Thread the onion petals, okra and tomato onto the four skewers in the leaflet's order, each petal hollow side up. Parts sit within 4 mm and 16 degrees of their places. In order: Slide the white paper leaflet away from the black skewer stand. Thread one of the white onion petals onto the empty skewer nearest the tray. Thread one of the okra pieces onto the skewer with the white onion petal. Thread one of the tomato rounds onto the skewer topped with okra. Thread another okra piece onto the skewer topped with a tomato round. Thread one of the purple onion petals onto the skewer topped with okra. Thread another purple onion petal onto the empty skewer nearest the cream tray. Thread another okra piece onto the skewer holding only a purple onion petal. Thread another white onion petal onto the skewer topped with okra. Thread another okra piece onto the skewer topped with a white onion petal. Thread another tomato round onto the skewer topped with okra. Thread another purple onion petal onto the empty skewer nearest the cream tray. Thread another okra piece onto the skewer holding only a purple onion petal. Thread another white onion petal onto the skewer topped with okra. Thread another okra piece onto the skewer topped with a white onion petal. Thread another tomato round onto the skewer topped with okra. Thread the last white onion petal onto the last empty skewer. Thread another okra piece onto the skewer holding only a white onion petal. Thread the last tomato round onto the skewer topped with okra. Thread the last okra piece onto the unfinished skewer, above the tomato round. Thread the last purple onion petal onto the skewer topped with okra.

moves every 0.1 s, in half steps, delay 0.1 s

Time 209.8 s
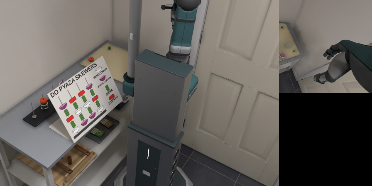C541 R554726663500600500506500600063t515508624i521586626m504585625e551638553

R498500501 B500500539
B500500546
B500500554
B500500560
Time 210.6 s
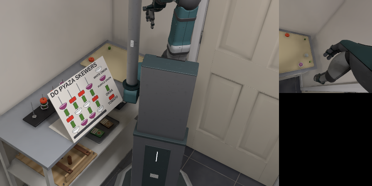C541 R520726660500600500475500597063t515508624i521586626m504585625e551638555

B500500582
B500500584
B500500586
R498500500 B500500587
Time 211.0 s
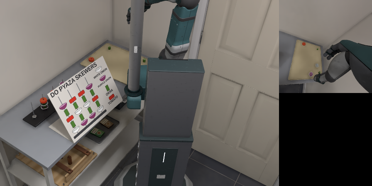C541 R495726651500600500452500588063t515508624i521586626m504585625e551638557

B500500587
B500500586
B500500584
B500500581
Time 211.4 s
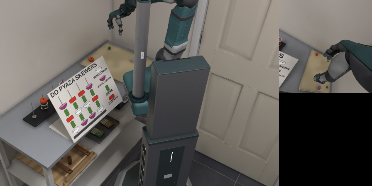C541 R473726636500600500432500573063t515508624i521586626m504585625e550638558

B500500578
B500500574
B500500569
B500500564
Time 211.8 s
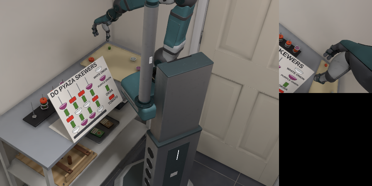C541 R456726618500600500417500556063t515508624i521586626m504585625e549638560

B500500559
R502500501 B500500552
B500500545
B500500537
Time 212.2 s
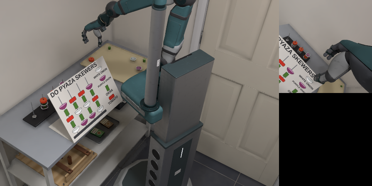C541 R447726603500600500409500542063t515508624i521586626m504585625e549638560

B500500530
B500500522
B500500514
R501500501
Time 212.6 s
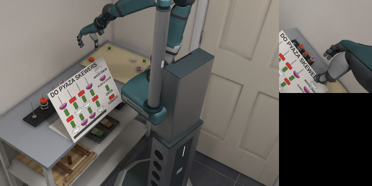C541 R444726595500600500406500534063t515508624i521586626m504585625e548638561

hold
hold
hold
R506502513500504500500
R515504532500510500500
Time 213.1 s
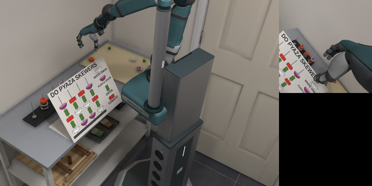C541 R444726594500600500406500534063t515508624i521586626m504585625e548638561

R527512557500520500500
R538520579500526500500
R544526595500530500500
R547530600500532500500
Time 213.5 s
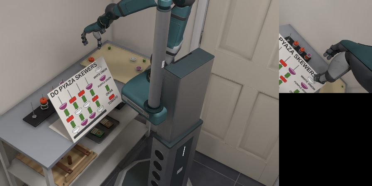C541 R449729604499600500411500546063t515508624i521586626m504585625e547638559

R549532603501532499500
R551534605501532499500
R552534604501530499500
R552536604501530499500
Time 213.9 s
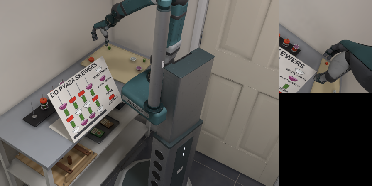C541 R457735624499600499424500565063t515508624i521586626m504585625e540637560

R552536604501528499500
R552538604503528500500
R554538605503526500500
R554538602501526499500
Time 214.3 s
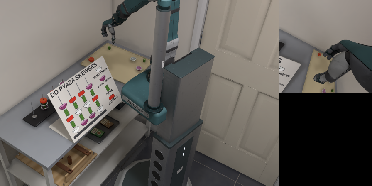C541 R467742644500600499438500579063t515508624i521586626m504585625e531636569

R552536604501524499500
R554538602501522499500
R552538601501522499500
R552538601503520500500
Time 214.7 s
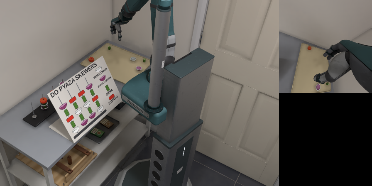C541 R476750665500600499453501588063t515508624i521586626m504585625e525639583

R552538601503518500500
R552538601501518499500
R551540599500516500500
R551540599503516500500
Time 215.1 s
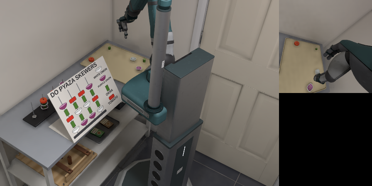C541 R486758685500600499466501594063t515508624i521586626m504585625e522644600

R550540598503514500500
R550538595501514499500
R545534586500512500500
R540530574503510500500
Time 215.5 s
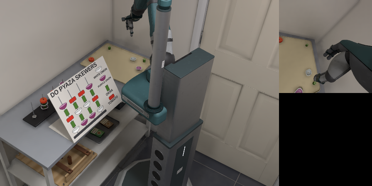C541 R496766705500600499476501597063t515508624i521586626m504585625e522653615

R528522553503506500500
R518514532501504499500
R509506516
hold
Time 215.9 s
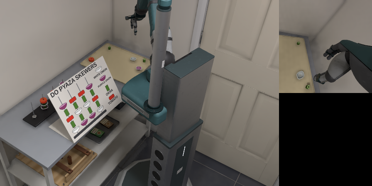C541 R501771716500600499481501598063t515508624i521586626m504585625e523660624

hold
hold
R500502500
R500510500e500510500
R500522500e500522500
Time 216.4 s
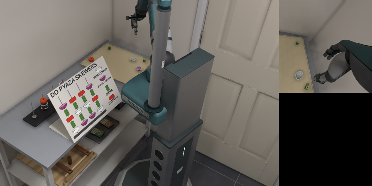C541 R502771717500600500481500598063t515508624i521586626m504585625e523661624

R500532500e501534499
R500542500e500542500
R500550500e500548503
R500556500e500550506
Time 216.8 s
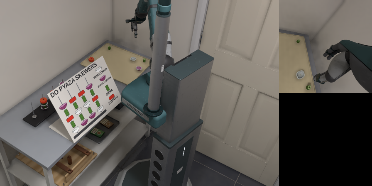C541 R502778717500600500481500598063t515508624i521586626m504585625e523667624

R500550500e500546503
R500544500e500544500
R500542500e501542499
R500544500e500544500
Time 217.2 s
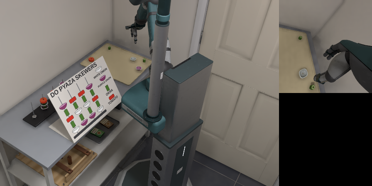C541 R502789717500600500481500598063t515508624i521586626m504585625e523677625

R500544500e500544500
R500544500e500544500
R500542500e501542499
R500542500e500542500
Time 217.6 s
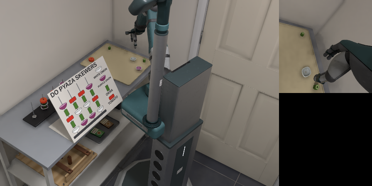C541 R502798717500600500481500598063t515508624i521586626m504585625e523686625

R500542500e500542500
R499542499e500542500
R499542499e500542500
R500540500e501540499
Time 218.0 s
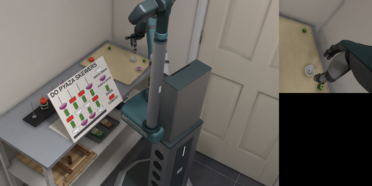C541 R502807717500600500481500598063t515508624i521586626m504585625e523695625

R500538500e501540499
R500540500e501542499
R500542500e501542499
R500536500e500540497
